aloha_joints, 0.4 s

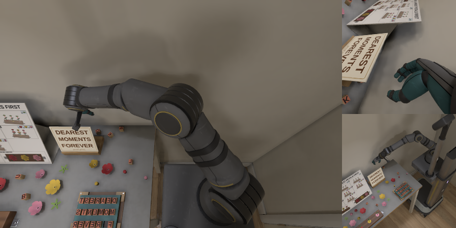R joints -46 41 25 76 -46 34 19, 363 509 193, 23 -13 -96, 40 92 -3, 30, tips 12 18 104, 20 60 105, 5 61 105. Torso joints 578. Base. Head 1 57. Camera 9 161 736, 54 1 -84, 1 -100 0
[-0.795, 0.721, 0.433, 1.328, -0.798, 0.596, 0.333, 0.37, 0.012, 0.018, 0.104, 0.020, 0.060, 0.105, 0.005, 0.061, 0.105, 0.578, 0.000, 0.000, 0.000, 0.014, 0.999]

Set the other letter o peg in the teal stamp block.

[-0.734, 0.778, 0.492, 1.320, -0.776, 0.543, 0.200, 0.37, 0.013, 0.018, 0.104, 0.020, 0.061, 0.105, 0.005, 0.061, 0.105, 0.578, 0.000, 0.000, 0.000, 0.014, 0.999]
